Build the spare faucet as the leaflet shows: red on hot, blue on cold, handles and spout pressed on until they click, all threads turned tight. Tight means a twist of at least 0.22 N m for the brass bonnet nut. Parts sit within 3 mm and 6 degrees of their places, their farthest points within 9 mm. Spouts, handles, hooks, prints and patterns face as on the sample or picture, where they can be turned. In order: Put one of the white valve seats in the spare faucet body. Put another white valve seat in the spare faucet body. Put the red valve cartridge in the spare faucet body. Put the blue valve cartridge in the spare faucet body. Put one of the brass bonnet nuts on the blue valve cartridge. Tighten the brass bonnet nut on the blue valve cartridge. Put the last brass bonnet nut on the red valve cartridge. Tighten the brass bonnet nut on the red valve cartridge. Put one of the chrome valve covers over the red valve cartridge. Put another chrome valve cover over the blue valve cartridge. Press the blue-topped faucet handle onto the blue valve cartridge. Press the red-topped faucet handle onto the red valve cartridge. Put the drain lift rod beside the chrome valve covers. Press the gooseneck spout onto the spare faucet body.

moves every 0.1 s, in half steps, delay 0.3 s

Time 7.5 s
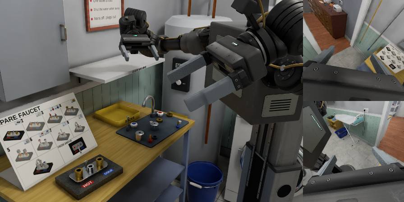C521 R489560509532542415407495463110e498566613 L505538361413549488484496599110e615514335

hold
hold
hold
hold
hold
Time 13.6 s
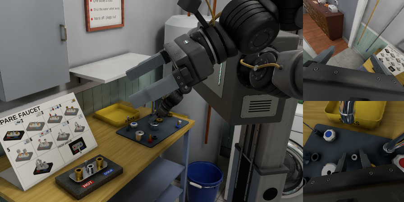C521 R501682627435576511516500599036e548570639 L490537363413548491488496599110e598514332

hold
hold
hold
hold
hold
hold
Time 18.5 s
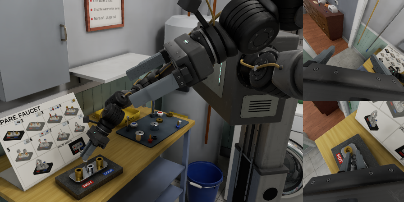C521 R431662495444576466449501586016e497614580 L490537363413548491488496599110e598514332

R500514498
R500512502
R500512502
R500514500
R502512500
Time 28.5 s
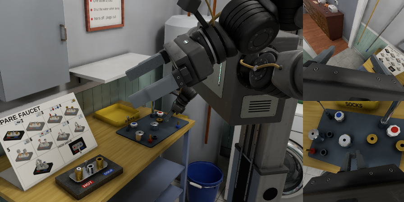C521 R522670610444582511518499598016e551565640 L490537363413548491488496599110e598514332

R409476416500484500500
R410478414500484500500
R417482409498482500500
R422488402498482500500
R429494396498482500500
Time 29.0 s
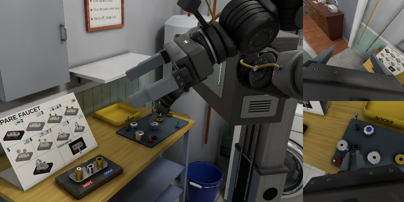C521 R497664588443582502503499600016e544569639 L490537363413548491488496599110e598514332

R433496394500482500500
R437500391500482500500
R439502391500482498500
R440502388498482498500
R443502390500482498500
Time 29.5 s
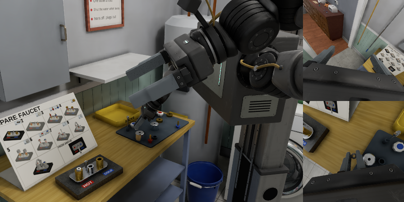C521 R479662563443582494488499599016e538586632 L490537363413548491488496599110e598514332

R442504388500482498500
R443502390500482500500
R443502390500482500500
R446502396500484498500
R458502418502488498500
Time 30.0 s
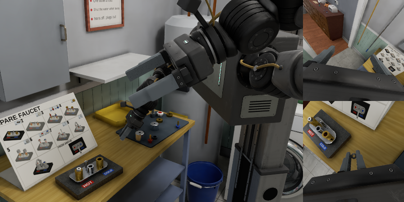C521 R466663538444582486475500597016e522600618 L490537363413548491488496599110e598514332

R472502444502492500500
R487502472500494500500
hold
hold
hold
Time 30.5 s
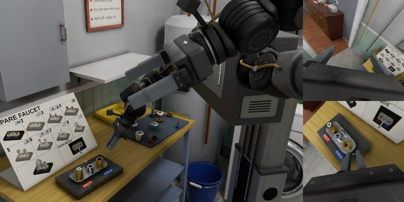C521 R455663517447582480465500593016e505610597 L490538362413548491488496599110e598514332

R500500500
hold
hold
hold
hold
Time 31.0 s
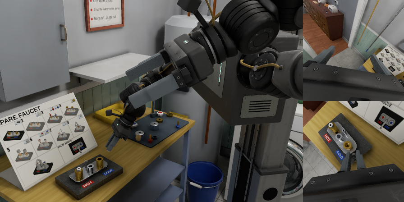C521 R455663517447582479464500593016e505610597 L490537363413548491488496599110e598514332

R490500491
R481502481
R463504464500502500500
R453506453
R460512458
R476518476
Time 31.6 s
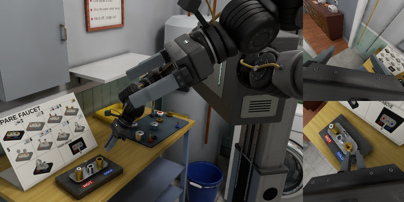C521 R453663516447582479464500593016e504610595 L490537363413548491488496599110e598514332

R490516491
R498512498
R500510502
R500512502
R500514500
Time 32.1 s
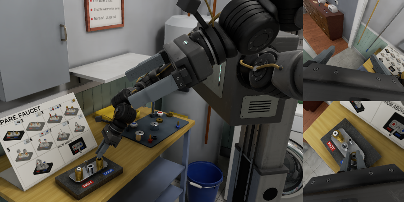C521 R445667508447582480465500594016e499612587 L490537363413548491488496599110e598514332

R502514500
hold
hold
hold
hold
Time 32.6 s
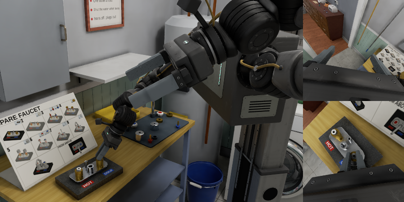C521 R445669508447582480465500594016e500613588 L490537362413548491488496599110e598514332

R500504500500500500518
hold
hold
hold
hold
hold
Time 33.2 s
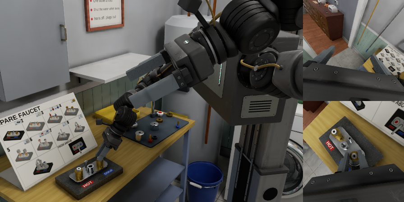C521 R445669507446582479465500594033e500613588 L490537362413548491488496599110e598515332

hold
R498496502
R498488502
R498474500
R503468504
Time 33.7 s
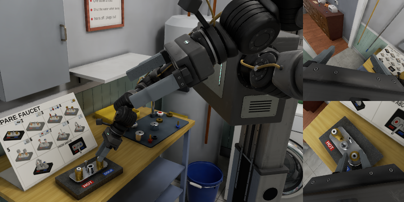C521 R445669508446582480465500594034e500613588 L490537362413548491488496599110e598515332

R519470519
R539478540500502502500
R558492563500506502500
R568502578499506504500
R577508582499506504500
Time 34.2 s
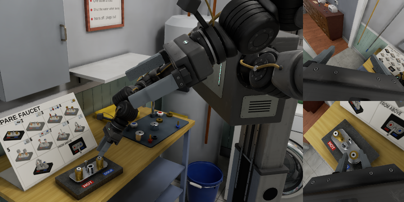C521 R447664510446582480465500594034e500612589 L490538362413548491488496599110e598514332

R579510582499506504500
R579508580499506504500e612480586
R577510582499506504500e624486572
R575508584499506504500e621486556
R574508587499508506500e608480548
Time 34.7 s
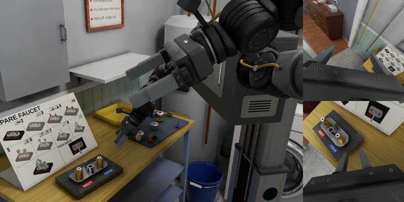C521 R465664528443580482470500595034e515607609 L490537363413548491488496599110e598515332

R574508587499508506500e597472542
R573510585501508506500
R573510585501506506500
R575510582499506504500
R575510581499508504500
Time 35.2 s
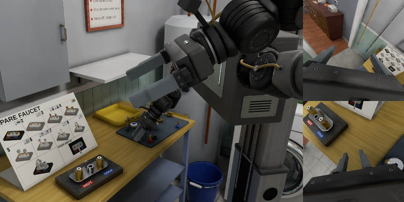C521 R484666549439578484475500597034e542601623 L490537363413548491488496599110e598515332

R570510577499508504500
R555508560
R535504539500502502500
R518504519
hold
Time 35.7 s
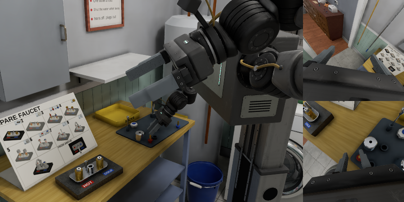C521 R502669568436576487481500598034e555588632 L490537363413548491488496599110e598515332

hold
hold
hold
R494508499
R487518496
R479534495
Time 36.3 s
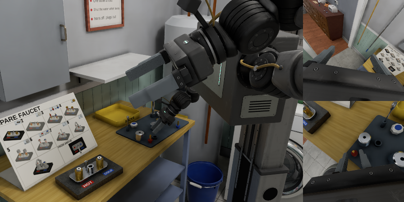C521 R505669572436575487481500598034e556584634 L490537363413548491488496599110e598514332

R477546494
R483544495500502500500
R491532497
R498518500
R500506500
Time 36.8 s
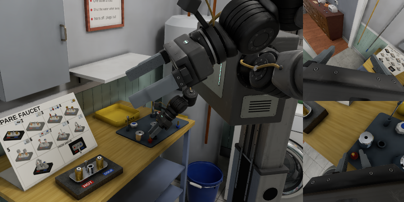C521 R501676571435575488481500598034e556588632 L490537363413548491488496599110e598514332

hold
hold
hold
R500500500500500500466
hold
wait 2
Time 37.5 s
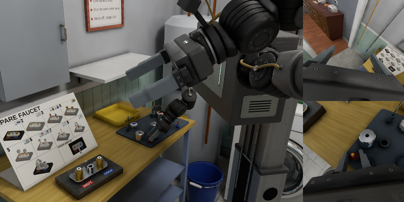C521 R501679571435575488482500598034e556592631 L490537363413548491488496599110e598514332

hold
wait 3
R500484500
R498466498
R483458483500496500500
R467460461500494500500
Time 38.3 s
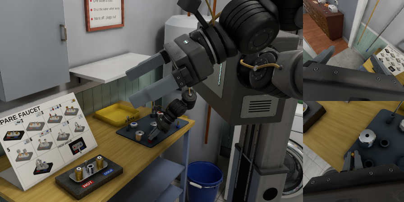C521 R501680571435575488482500598007e556592631 L490537363413548491488496599110e598514332

R447466438500492500500
R434472422500490500500
R429476415500488500500
R426476413500488500500
R429476415500488500500e435540464
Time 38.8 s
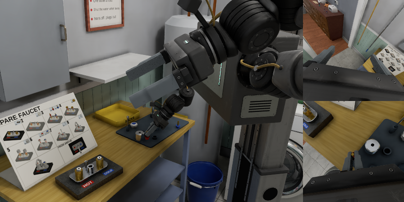C521 R495671564436575486479500598007e553591631 L490537363413548491488496599110e598514332

R429478415498488500500
R428478413498488500500
R429480415500488500500
R429480415500488500500
R429480415500488498500
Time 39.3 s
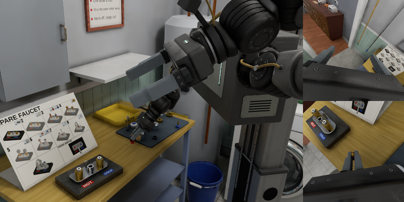C521 R477665543437575480469500595007e540603622 L490537363413548491488496599110e598514332

R429480415500488498500
R431482416500488498500
R431482415500488500500
R431484416500488500500
R431488416500488500500
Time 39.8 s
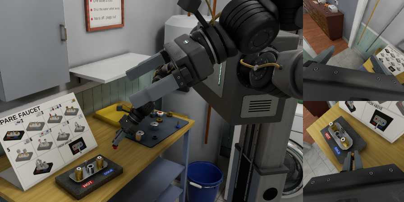C521 R457660520439575473459500591007e513609605 L490537363413548491488496599110e598514332

R436492422500488498500
R451496439500492498500
R467498459500494500500
R484500480
hold
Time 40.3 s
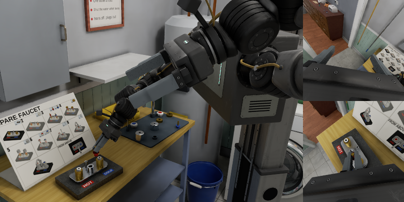C521 R440657500443575467451500587007e497611586 L490537363413548491488496599110e598514332

hold
hold
hold
hold
hold
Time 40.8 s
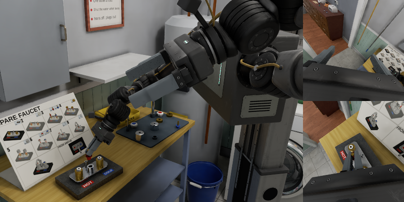C521 R437657496443575466449500586007e496611584 L490537363413548491488496599110e598514332

hold
R490502491
R481502481
R463504464
R454506455
R461514462
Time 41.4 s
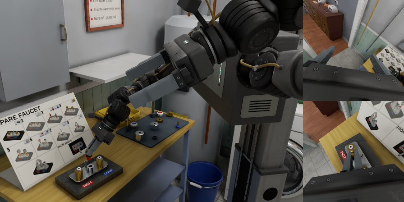C521 R436657495443575466449500586007e495611582 L490537363413548491488496599110e598514332

R476518478
R492518491
R498512498
R500510502
R500512500
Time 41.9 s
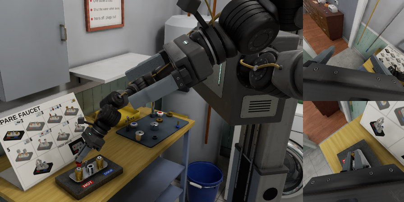C521 R428660487443575467449500586007e491612574 L490538362413548491488496599110e598514332

R500514500
R502516500
R502518502
R502524502
R502524502
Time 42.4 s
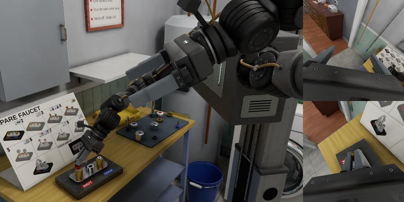C521 R428663487443575466449500586007e491612573 L490537363413548491488496599110e598514332

R502524500
R502526500
hold
R500514500
hold
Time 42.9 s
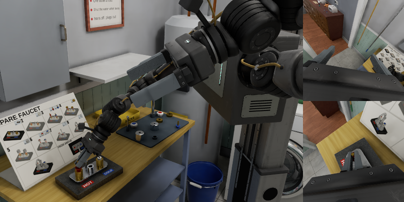C521 R428666487442574466449500586007e492613573 L491537363413548491488496599110e598514332

hold
R500520500
R500528500
R500534500
R500536500
hold
